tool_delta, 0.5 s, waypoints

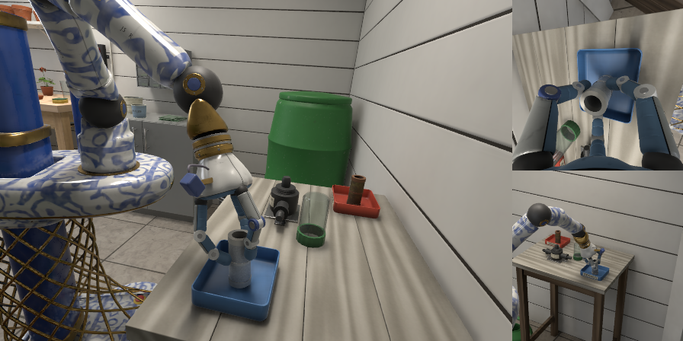R -6 250 349, 32 89 -32, -64 45 62, 30, tips 0 -20 145, 21 11 146, -22 13 146. Camera 1150, 2 32 95, 100 -7 0

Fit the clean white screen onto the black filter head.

R499491482500500499485t500520490i473485483m528483483
